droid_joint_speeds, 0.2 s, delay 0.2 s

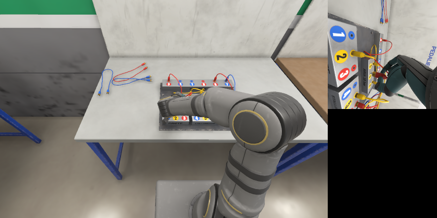R joints 20 18 49 123 -97 55 66, 498 49 125, 22 -70 -68, 97 25 5, 3, tips 13 27 90, 15 47 92, 5 37 53. Torso joints 524. Base. Head 0 50. Camera 17 159 652, 64 0 -77, 0 -100 0

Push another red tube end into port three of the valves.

[-0.08, 0.18, -0.09, 0.01, -0.18, 0.09, 0.16, 1.00, 0.000, 0.000, 0.000, 0.000, 0.000, 0.000, 0.000, 0.000, 0.000, 0.000, 0.000, 0.000, 0.00, 0.00, 0.00]
